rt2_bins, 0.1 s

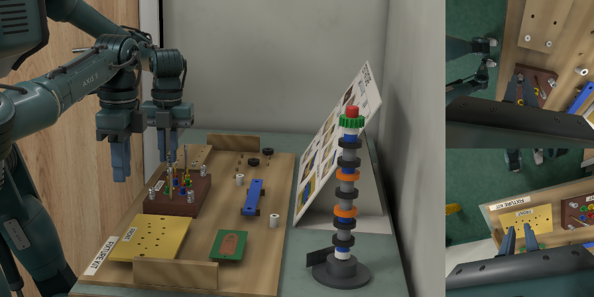R 348 -157 157, 0 0 -100, 1 100 0, 19. L 360 158 82, 0 -1 -100, 100 -1 0, 13. Base. Camera 668 -1205 557, -13 94 -31, 99 14 1

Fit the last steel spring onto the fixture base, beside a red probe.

0 128 128 128 128 128 128 211 128 127 127 128 128 128 235 128 128 128
